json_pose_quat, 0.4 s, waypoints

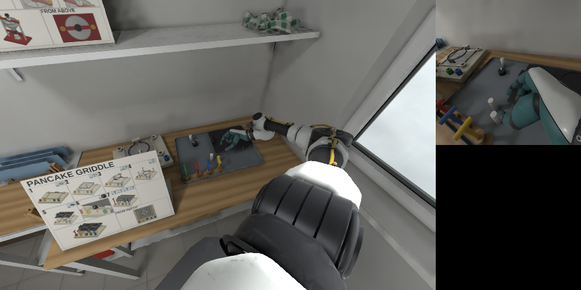R 397 -522 954, 25 70 -66, 95 -33 1, 21, tips 15 22 124, 15 72 125, 6 44 74, -10 40 66, -21 39 60. Base. Head -49 46. Camera 43 -68 1556, 46 -52 -72, -75 -66 0
{"arm": {"position": [0.397, -0.522, 0.954], "rotation": [0.233, -0.741, -0.532, -0.337], "gripper": 0.021, "thumb": [0.015, 0.022, 0.124], "index": [0.015, 0.072, 0.125], "middle": [0.006, 0.044, 0.074], "ring": [-0.010, 0.040, 0.066], "little": [-0.021, 0.039, 0.060]}, "base": [0.000, 0.000, 0.000], "head": [-0.850, 0.800]}

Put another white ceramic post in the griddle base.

{"arm": {"position": [0.384, -0.517, 0.930], "rotation": [0.233, -0.750, -0.519, -0.336], "gripper": 0.020, "index": [0.015, 0.071, 0.125], "middle": [0.006, 0.043, 0.074]}, "base": [0.000, 0.000, -0.001]}
